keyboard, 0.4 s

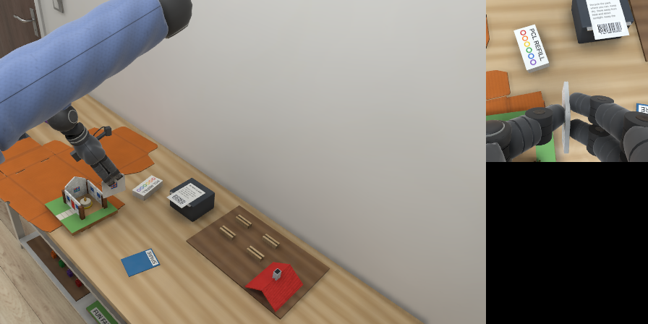R -337 823 1015, 35 91 24, 60 -1 -80, 1, tips 0 -12 176, 15 10 178, -15 11 178. Camera 1019, 6 58 81, 100 -10 0

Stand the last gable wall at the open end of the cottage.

> a65 f24 w8 q7 x1
